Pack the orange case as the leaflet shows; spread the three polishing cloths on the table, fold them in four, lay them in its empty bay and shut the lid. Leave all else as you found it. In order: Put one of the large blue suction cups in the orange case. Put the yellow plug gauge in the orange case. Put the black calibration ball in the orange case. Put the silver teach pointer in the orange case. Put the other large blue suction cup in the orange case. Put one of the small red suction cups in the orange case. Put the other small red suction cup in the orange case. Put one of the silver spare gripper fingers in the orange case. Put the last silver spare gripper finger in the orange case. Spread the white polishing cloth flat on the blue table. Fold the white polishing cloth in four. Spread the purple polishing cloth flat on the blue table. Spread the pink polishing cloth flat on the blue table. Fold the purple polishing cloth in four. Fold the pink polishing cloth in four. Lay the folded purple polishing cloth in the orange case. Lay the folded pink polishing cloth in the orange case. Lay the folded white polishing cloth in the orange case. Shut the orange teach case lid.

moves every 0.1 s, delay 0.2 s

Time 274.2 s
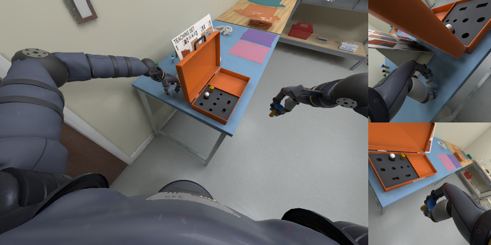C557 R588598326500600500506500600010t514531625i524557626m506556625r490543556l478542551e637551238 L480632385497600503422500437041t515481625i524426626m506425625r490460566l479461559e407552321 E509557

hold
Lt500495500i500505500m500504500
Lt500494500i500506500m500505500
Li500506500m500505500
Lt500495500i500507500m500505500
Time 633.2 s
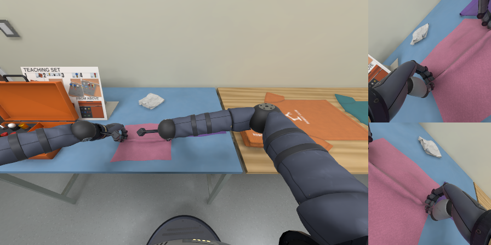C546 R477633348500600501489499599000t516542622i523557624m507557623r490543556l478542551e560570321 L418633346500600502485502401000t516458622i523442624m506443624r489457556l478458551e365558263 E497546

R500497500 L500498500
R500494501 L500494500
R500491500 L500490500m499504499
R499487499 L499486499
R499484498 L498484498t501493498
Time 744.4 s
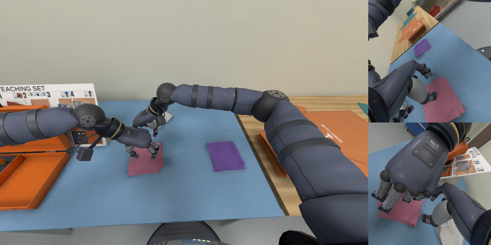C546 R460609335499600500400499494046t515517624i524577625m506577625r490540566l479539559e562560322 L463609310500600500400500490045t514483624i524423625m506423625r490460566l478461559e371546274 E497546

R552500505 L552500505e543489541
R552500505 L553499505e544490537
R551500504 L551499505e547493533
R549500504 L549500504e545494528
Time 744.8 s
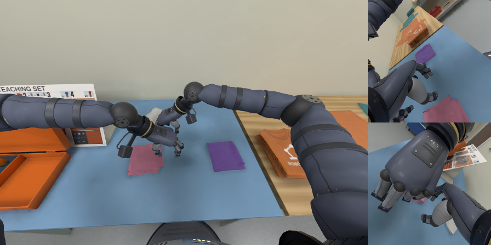C546 R483610338499600500400499494046t515516624i524577625m506577625r490540566l479539559e582561317 L485610313500600500400500491046t514484624i524423625m506423625r490460566l478461559e387541293 E497546

R543500504 L543500504e542496522
R535500503 L535500504e533496515
R523500502 L523500502e521498509
R510500501 L510499501e509500504
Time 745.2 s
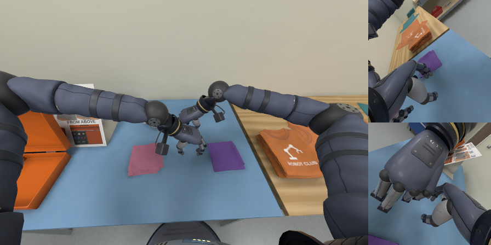C546 R503610339499600500400499494046t515516624i524577625m506577625r490540566l479539559e598562309 L506610315500600500400500491046t514484624i524423625m506423625r490460566l478461559e406538305 E497546

hold
hold
hold
hold
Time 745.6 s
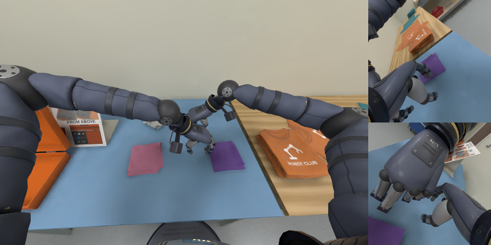C546 R510610340500600500400500494046t515516624i524577625m506577625r490540566l479539559e603562306 L512609315500600500400500490046t514484624i524423625m506423625r490460566l478461559e412538308 E497546

R507501500 L506501500
R512502500t500502500m500499500 L512503500t501499500
R520504500t500501500i500499500 L521504500500499500500t501494500i500503500m500503500r500500499
R526505500500499501500 L528505500t500497500r500499500
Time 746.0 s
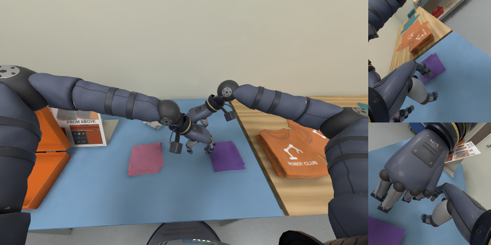C546 R511610340500600500400500494046t515516624i524577625m506577625r490540566l479539559e603562306 L513610315500600500400500490046t514484624i524423625m506423625r490460566l478461559e413538308 E497546

R533506500500498501500t500505500i500497500m500498500 L535507501500498501500t500496500i500502500r500500499
R539507501t500503500i500497500m500497500 L540508501t500499500i500502500m500502500r500500501e543501509
R542509501500498501500t500503500i500498500m500498500 L543508501500498500500t500497500r500501500e545502507
R544509501t500507499i499496500m500496499r500501498l500500498 L544508501501498500500t500498500i500503500m500503500e545506505
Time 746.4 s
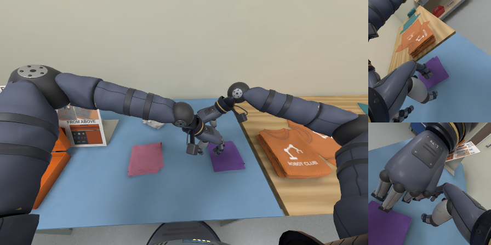C546 R521612340499600500400499492043t515518624i524576625m506576625r490540566l479539559e610564300 L524612316500600500401500489040t515480624i524425625m506425625r490459566l478461559e424539312 E497546

R544510501499498501500t500501500i500499500m500499500r500501500l500500501 L543509500501498500500t500497500e542516504
R543510501t500505499i500497499m500497499r500500499l500500499 L543509500500498500500i500503500m500503500e536531504
R540513500500499501500t500499500i500499500m501500500r500500501l500500501 L542512501500498500500t500497500r500499500e535542502
R537514501500499501500t500505500i500497500m500498500r500500499l500500499e508504488 L539515501t500501500i501500500m501500500e534547498
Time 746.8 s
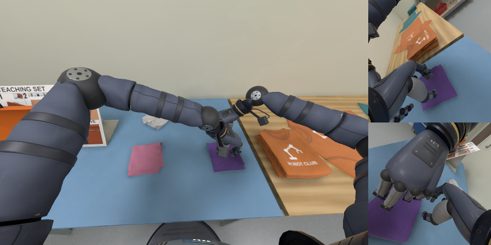C546 R539616341497600500401497490033t515524624i523572625m506572625r490541565l479539558e619565290 L543616316498600500401498486034t515478624i523428625m506428625r490460566l478461559e443543315 E497546

R532517500500499501500t500499500i500501500m500500501r500500501l500500501e508504487 L533518501501499501500t500501500i500501500m500501500e529545495
R525516500500499501500t500505500i500498500m500497500r500500499l501500500e506502490 L526518501t500501500e524540493
R518516500t500497500i500500501m500499500r500500501l500500501 L517516500i500501500e517533493
R511513500500500501500i500499500 L511513500500500500500e511528493
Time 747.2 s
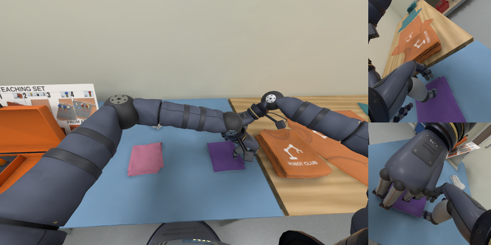C546 R555622341495600500401495488029t515526624i524570625m506571625r490541565l478539559e624567283 L559622317497600499401497484032t515477624i524429625m507429625r490460566l478461559e457561314 E497546

R506515500l500500501 L505515501m500499500e506525494
R502518500 L502518500e502525494
R499514500 L500514499e500520495
R499508500 L500508500e500514496
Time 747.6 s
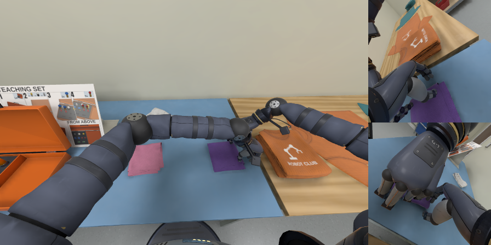C546 R561628341494600500401494488031t515524624i523570625m506570625r490540566l478539559e625568281 L565629317496600499401496484032t515477624i524430625m506430625r490460566l478461559e463574311 E497546

L499504500
hold
R500501500
hold
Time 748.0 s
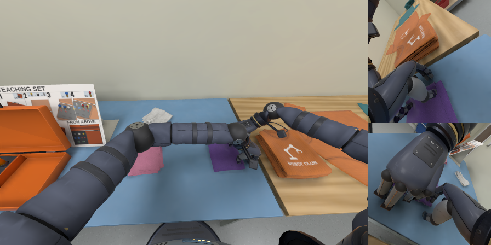C546 R561633341494600500401494488032t515523624i524570625m506570625r490541566l479539560e625569281 L565633317497600499401497484032t515477624i524430625m506429625r490460566l478461559e463580310 E497546

hold
R500500500i500500501
R500501500 L500501500
R499503500499500500500 L500502500
L500503500
hold
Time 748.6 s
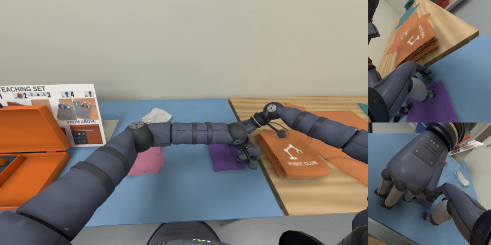C546 R561633341494600500401494488032t515523624i524570626m506570625r490541566l479539560e624569281 L565633317497600500401497484031t515476624i524430625m506429625r490460566l478461559e463580310 E497546

Ri501501500
Rt500503501i500499500m500498501 Lt500498500i500502500m500503500
Rt500503500i500497499m500499500l500500499 Lt501496500m500502500
Rt500508499i499494499m500496499r500500498l500500498 Lt500498500m500502500
R500503500t500502500i500499500m500499500r500499500l501500500 Lt501496499i499502499m500502499
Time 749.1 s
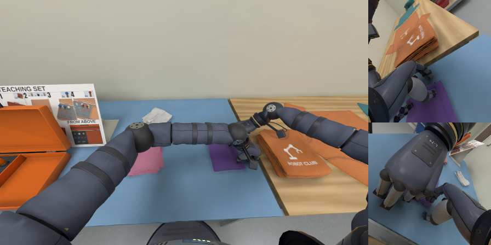C546 R561633342494600499401494488031t515524624i524569626m506569626r490541566l479539560e624570282 L565633317497600500401497484030t514476624i524431625m506431625r490460566l478461559e463580310 E497546

Rt500502500i500499500m500498500l500500501 Lt500498500i500502500m500503500
Rt500502500m500499500r500500501l500500501 Lt501498500i500501500m500501500
Rt500507498i500496499m500496498r500501498l500500498 Lt501494499i500503500m500502499r500500498l501500498
Rt501513497i499494499m500494498r500500497 Lt500498500i500501500m500501500r500500501l501500500
Rt501511497i499494499r500500497l501500497 Lt501498500i500501500m500501500r500500501
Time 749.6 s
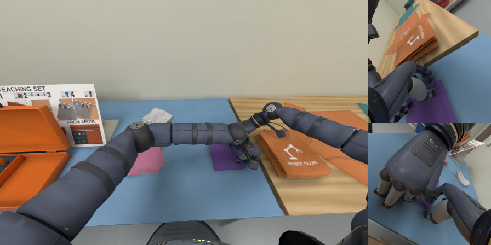C546 R561633341494600499401494488023t515528624i523566625m506567625r490540566l479539560e624570282 L565633317497600500401497484025t515474624i524434625m506434625r490460566l478461559e463580310 E497546

Rt499493502i500503501m500502502r500500502l500500502 Lt501494499i500503499m500504499r500500499l500500499
Rt499491503i501504501 Lt500501500i500501500m500500501r500501500l500500501
Rt500498501i500501500m500500501r500500502l500500502 Lt501496500i500502500m500501500r500500499l500500499
Rt501508498i500497500m500496499r500500498l500501498 Lt500502501i500498501m500498501r500500501l500500501
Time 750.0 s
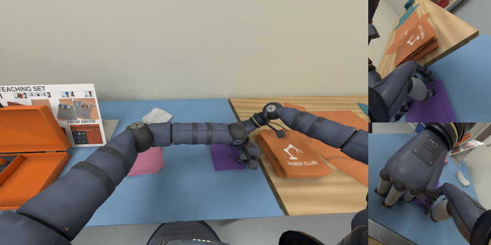C546 R561633341494600499401494488010t516537622i523562624m506562624r490540563l479539557e624570282 L565633317497600500401497484020t515471624i524436625m506435624r490460566l479461559e463580310 E497546

Rt500498501i501501501m500499500r499500500l501500500 Lt500496500i500501500m500502499r500499500l500500499
Rl500500501 Lt501490498i499504499m500505499r500500497l500499498
Rm500502501r500500502 Lt501488497i499506498m500507498l501500497
Ri500503501 Li499505498r500500497l501499497
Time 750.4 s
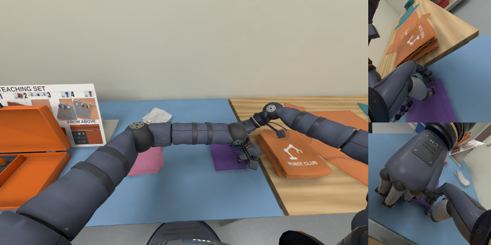C546 R561633341494600499401494488011t516536623i523562625m506562625r490540564l479540558e624570282 L565633317497600500401497484018t515469624i524436625m506436625r490460566l479461559e463580310 E497546

Rt499496500i500503501 L500502501t500497499i500503499r500500497
Lt500502501i500500501m500501500l500500498
Rt499496500i501503501 Lt500504501m500500501r500500497l500500498
Rt500497501 Lt500505502i500499501r500499498
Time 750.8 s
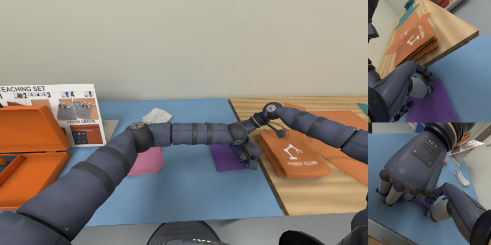C546 R561633341494600499401494488016t515532624i523562625m506563625r490540566l478539560e624570282 L565633317497600500401497484004t516460621i523441623m506441624r490460562l479460555e463580310 E497546

Ri501503501
Ri500504501 Lr500499501l500500501
Lt500504501r500500502l500500502
Rt500504500i500497500m500495500 Lt500502501r500500503l500500503
Rt500505500i500495500 Lt500498499i500503499m500502499l500500501
Rt500506500i500494500m500494500 Lt501493498i500505499m500505498r499499499l500500499
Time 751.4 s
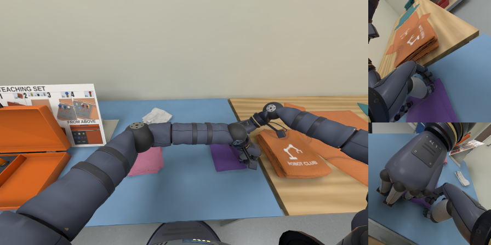C546 R561633342494600499401494488020t515529625i524564626m506564626r490540566l478539560e624570282 L565633317497600500401497484007t516462623i523440625m506441625r490459560l479460554e463580310 E497546

Rt500506500i500494500m500494500 Lt501492498i500505499r499500497l501499498
Rt500506500i500494500m500494500 Lr500500497l501499498
Rt500507499i500494499m500493499 Lt500494498i499503499m499504499r500499497l501499498
Rt500508499i500497499m500492499 Li499504499m499505499r500499497l500500498
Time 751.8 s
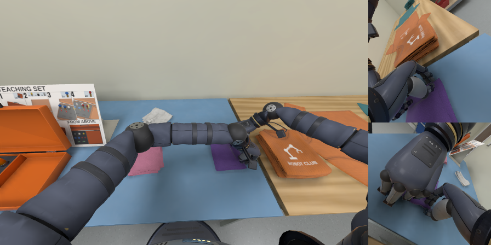C546 R561633341494600499401494488009t515534625i524558626m506558626r490540566l478539560e624570282 L565633317497600500401497484001t516459622i523443624m506443624r490459560l478460555e463580310 E497546

Rt500504499i499499499m500492499 Lt500494498l500500498
Rm500495499 Lr500499498l500499498
Rt502511497i499495499m499496497r500500499l500500499 Li500504499m500505498l500499499
Rt502516495i499493498m499494496r500500497l500500497 Lt501493498
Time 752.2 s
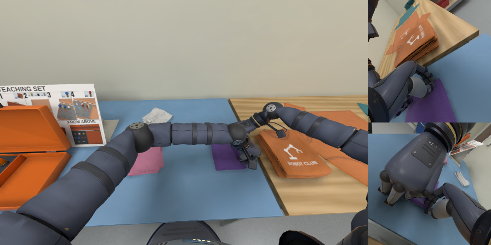C546 R561633342494600499401494488004t514536626i524556626m507553627r490540566l478539560e624570282 L565633317497600500401497484000t516458622i523444624m506444624r490458557l479459552e463580310 E497546

R501503500t503520493i498491497m499492495l501500497
Rr500500497 Li499504499
Rr500500497l501501498 Lm500505498
Rr500500497l501501498 Lt501492497i499505498m500506498
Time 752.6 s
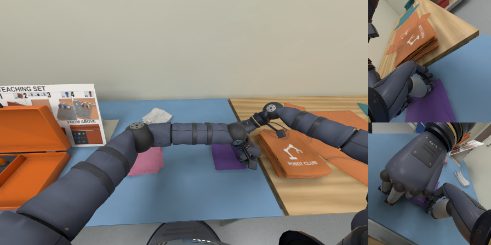C546 R561633342494600499401494488000t514538625i524554625m507552626r490540564l478539557e624570282 L565633317497600500401497484000t516458622i523444625m506444624r490457556l478458551e463580310 E497546

Rr500500497l500500498
Rr500500497l500500498
Rl500500498
Rr500501497l500501498
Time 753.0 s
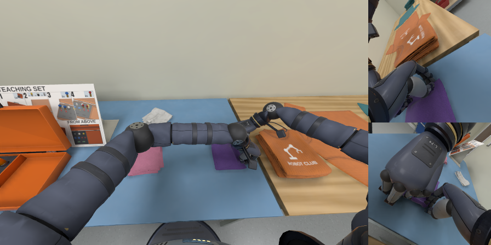C546 R561633341494600499401494488000t514538625i524554625m507552625r490540561l479540555e624570282 L565633317497600500401497484000t516458622i523445625m506444625r490457556l478458551e463580310 E497546

Rl500501498
R500501500 L500500500
R500499500r499501499l500501499 L500497500
R499495500l500501499 L499494500
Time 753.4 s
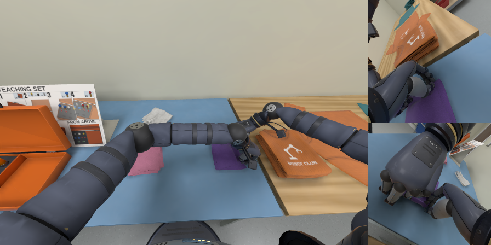C546 R561633341494600499401494488000t514538625i524554625m507552625r491541557l479541552e624570282 L565633317497600500401497484000t516458622i523445624m506444625r490457556l478458551e463580310 E497546

R498490500r499501499 L497490500
R494485500r500502499 L494485499
R491482499 L492482499
R488480499 L489481499
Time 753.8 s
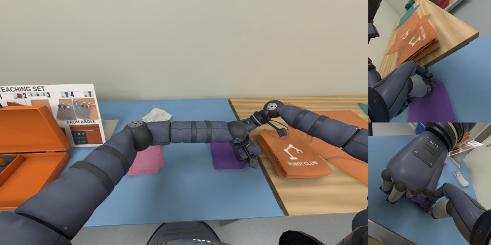C546 R560630341494600499401494488000t514538625i524554625m507552625r490542556l478542551e624569281 L564630317497600500401497484000t516458622i523445624m506446624r490457556l478458551e462579310 E497546

R488481499 L488481499
R492488500 L492487499
hold
R500500500 L500500500
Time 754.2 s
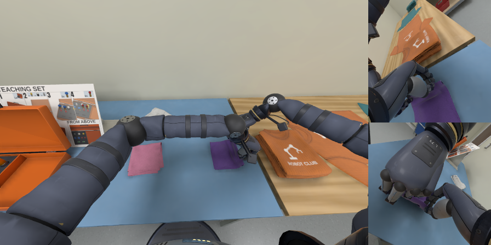C546 R556622341494600499401494488000t514538625i524554625m507552625r490543556l478542551e624567282 L560622316497600500401497484000t516458622i523445624m506446624r490457556l478458551e458576312 E497546

hold
hold
hold
hold
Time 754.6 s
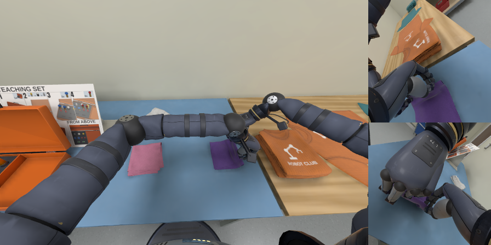C546 R555622341494600499401494488000t514538625i524554625m507552625r490543556l478542551e624567282 L559622316497600500401497484000t516458622i523445624m506446624r490457556l478458551e457575312 E497546

R496495499 L496496500
R492490499500500499500 L492490500
R486482500501500498500 L486482499500501499500
R481476500501500498500 L481476499e481484506
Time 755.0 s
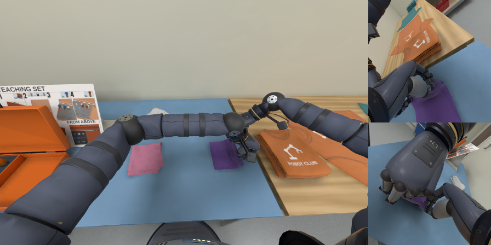C546 R554621341494600499401494488000t514538625i524554625m507552625r490543556l478542551e624567282 L558621316497600500401497484000t516458622i523445624m506446624r490457556l478458551e456575312 E497546

R477470499500500498500 L476471499e476470508
R473467499500501498500e490487515 L472467499500501499500e472469507
R470466500500502498500e489484517 L469466500500502499500
R468467501500502499500 L466467501500503499500
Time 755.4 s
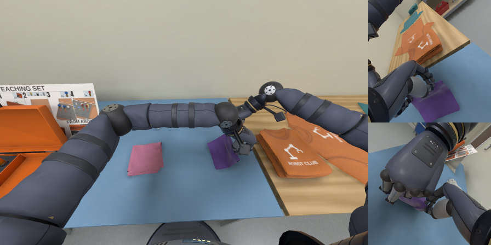C546 R546609341497600499401497488000t514538625i524554625m507552625r490543556l478542551e622564286 L550609316498600500401498485000t516458622i523445624m506446624r490457556l478458551e449567315 E497546

R466471503500503499500 L463471502499504500500
R465474505501504499500 L461474504499504500500
R463478506501505499500 L459477506500505500500
R462480507500506500500 L456480507500506500500e464501493
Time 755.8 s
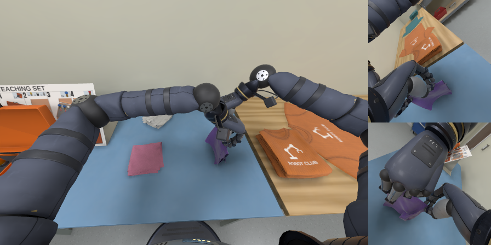C546 R533596341499600500400499492000t514538625i524554625m507552625r490543556l478542551e616558294 L535596317499600500401499489000t516458622i523445624m506446624r490457556l478458551e434560316 E497546

R461481507500507500500 L455482508499507501500e463505491
R461483508500507500500 L455484508499507501500e467502490
R461484508500507500500 L456484508500507500500e465499488
R461485507500507500500 L455485507500507500500
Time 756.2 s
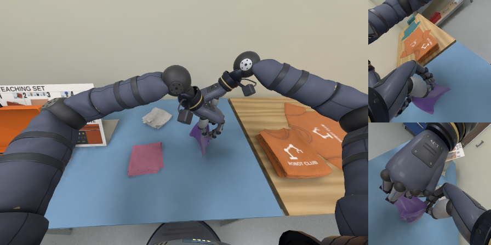C546 R516588344500600500400500501000t514538625i523554625m507552625r490543556l478542551e607554303 L517588320500600500400500498000t516458622i523445624m506446624r490457556l478458551e419560312 E497546

R460484506501507501500e472485516 L454485508499507501500
R460486506501507501500 L454486507499507501500
R460489505500508500500 L453489506500508500500
R459492504500508500500 L452492505500508500500
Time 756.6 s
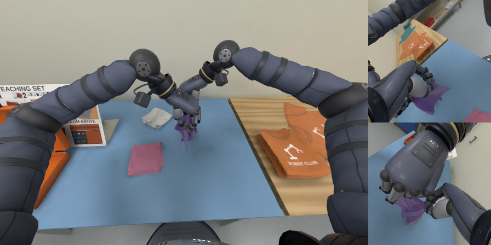C546 R499581347500600500401500512000t514538625i523554625m507552625r490543556l478542551e595548311 L497582323500600500400500509000t516458622i523445624m506446624r490457556l478458551e404560307 E497546

R459492504501508500500 L452493505499508501500
R459494503501508500500e466486509 L452494505499508501500
R458495502500508501500e465485507 L452495504500508501500
R458495502500508501500 L451495504500508501500e477498480
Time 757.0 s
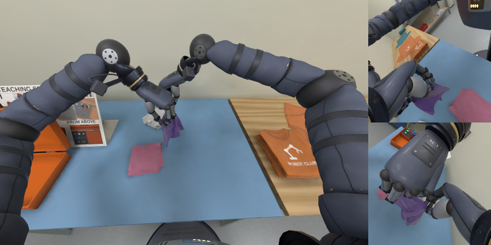C546 R482578349500600500403500523000t514538625i523554625m507552625r490543556l478542551e581543317 L477578325500600500402500520000t516458622i523445624m506446624r490457556l478458551e392561299 E497546

R458495502501508500500 L451496504500508501500e480495481
R459495502501508500500 L452496505500508500500e483495483
R464496502500508500500 L458496504500507500500e486497485
R470498501500506500500 L465496503499506501500
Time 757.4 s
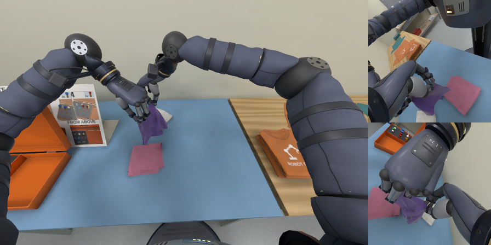C546 R464577350500600500406500534000t514538625i523554625m507552625r490543556l478542551e565538319 L456577326500600501405500532000t516458622i523445624m506446624r490457556l478458551e383561291 E497546

R477496501501505501500 L474497503500505501500
R484498501 L482499502500504501500
R492498500500502500500 L491499501
R498500500500501500500
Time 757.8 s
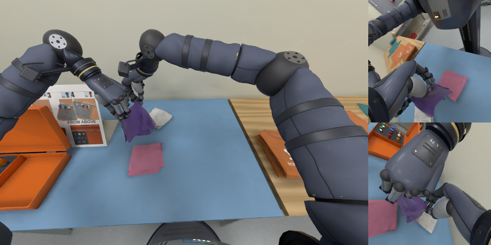C546 R452575351500600500409500542000t514538625i523554625m507552625r490543556l478542551e552535319 L442575328500600501408500540000t516458622i523445624m506446624r490457556l478458551e378560286 E497546

R501500500
hold
hold
hold
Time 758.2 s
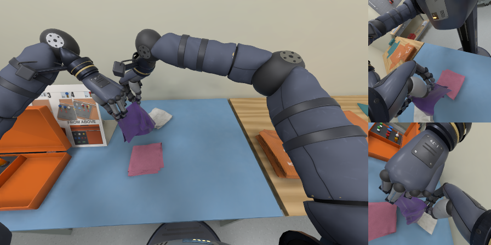C546 R451575351500600500410500543000t514538625i523554625m507552625r490543556l478542551e549535319 L440575328499600500409499541000t516458622i523445624m506446624r490457556l478458551e378560285 E497546

hold
hold
hold
hold
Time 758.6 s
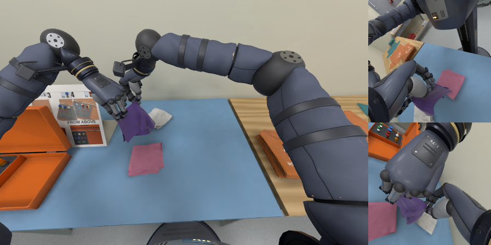C546 R451575351500600500410500543000t514538625i523554625m507552625r490543556l478542551e549535319 L441575328499600500409499541000t516458622i523445624m506446624r490457556l478458551e378560285 E497546

hold
hold
hold
hold
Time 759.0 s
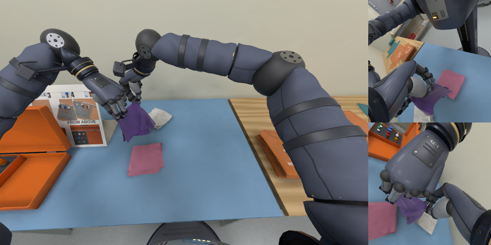C546 R451575351500600500410500543000t514538625i523554625m507552625r490543556l478542551e549535319 L441575328499600500409499541000t516458622i523445624m506446624r490457556l478458551e378560285 E497546

hold
hold
hold
hold
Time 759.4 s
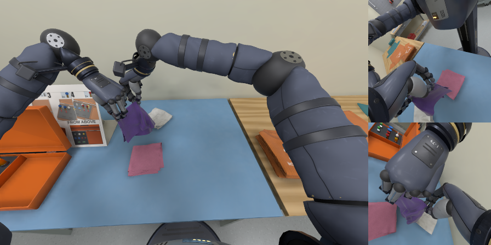C546 R451575351500600500410500543000t514538625i523554625m507552625r490543556l478542551e549535319 L441575328499600500409499541000t516458622i523445624m506446624r490457556l478458551e378560285 E497546

hold
hold
hold
hold
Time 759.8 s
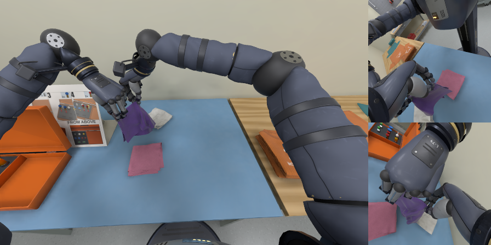C546 R451575351500600500410500543000t514538625i523554625m507552625r490543556l478542551e549535319 L441575328499600500409499541000t516458622i523445624m506446624r490457556l478458551e378560285 E497546

hold
hold
hold
hold
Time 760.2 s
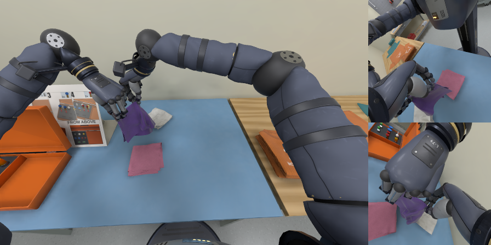C546 R451575351500600500410500543000t514538625i523554625m507552625r490543556l478542551e549535319 L441575328499600500409499541000t516458622i523445624m506446624r490457556l478458551e378560285 E497546

hold
hold
hold
hold
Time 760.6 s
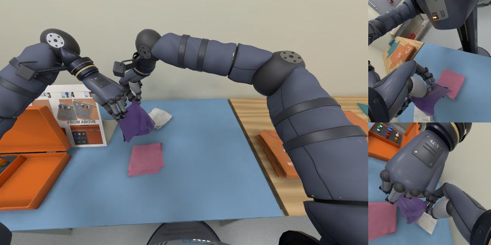C546 R451575351500600500410500543000t514538625i523554625m507552625r490543556l478542551e549535319 L441575328499600500409499541000t516458622i523445624m506446624r490457556l478458551e378560285 E497546

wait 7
R505498500500499500500 L506498500500499500500
R511497501500497500500 L513497500500497500500
R520495502500495500500 L523495500500495500500
R527494502500494500500 L532494500500494500500
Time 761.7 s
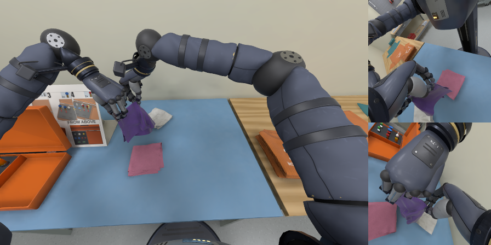C546 R451575351500600500410500543000t514538625i523554625m507552625r490543556l478542551e550535319 L441575328499600500408499540000t516458622i523445624m506446624r490457556l478458551e378560286 E497546

R534492502500493500500 L540493500500493500500e513493515
R539492503499491500500e532504498 L546492500500491499500
R541491503499491500500 L548490500500491499500
R541490503500491500500 L549490500500491499500
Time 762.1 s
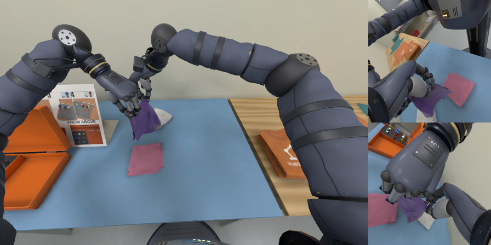C546 R462572352500600501406500535000t514538625i523554625m507552625r490543556l478542551e560536319 L454572328499600500405499532000t516458622i523445624m506446624r490457556l478458551e382558290 E497546

R541491502500491499500 L548491500500490500500
R540491503500490499500 L548491501500490500500
R540491502499490500500 L548490501501491499500
R540491502499491500500e525503492 L548490501501491499500e529485516
